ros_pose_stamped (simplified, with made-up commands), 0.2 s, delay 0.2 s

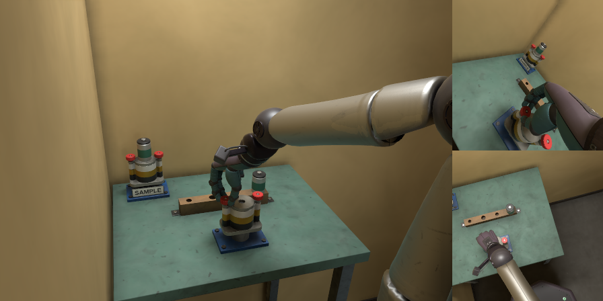R 489 78 127, 0 1 -100, 98 21 0, 16, tips 12 32 123, 23 62 125, 6 63 125, -10 42 56, -22 42 51. Base. Camera -135 406 585, 80 -42 -43, -45 -89 2
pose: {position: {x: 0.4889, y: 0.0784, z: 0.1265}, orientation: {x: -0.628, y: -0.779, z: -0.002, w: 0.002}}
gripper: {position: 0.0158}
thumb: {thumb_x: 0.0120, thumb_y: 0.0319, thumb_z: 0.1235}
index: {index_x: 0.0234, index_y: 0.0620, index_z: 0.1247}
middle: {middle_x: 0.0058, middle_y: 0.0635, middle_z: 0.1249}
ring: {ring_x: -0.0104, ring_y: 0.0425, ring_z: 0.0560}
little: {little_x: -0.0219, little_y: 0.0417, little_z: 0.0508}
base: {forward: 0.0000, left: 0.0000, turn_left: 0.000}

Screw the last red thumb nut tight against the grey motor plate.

pose: {position: {x: 0.4889, y: 0.0776, z: 0.1279}, orientation: {x: -0.693, y: -0.721, z: -0.002, w: 0.002}}
gripper: {position: 0.0010}
thumb: {thumb_x: 0.0199, thumb_y: 0.0569, thumb_z: 0.1135}
index: {index_x: 0.0214, index_y: 0.0506, index_z: 0.1208}
middle: {middle_x: 0.0054, middle_y: 0.0507, middle_z: 0.1194}
ring: {ring_x: -0.0106, ring_y: 0.0427, ring_z: 0.0558}
little: {little_x: -0.0215, little_y: 0.0417, little_z: 0.0507}
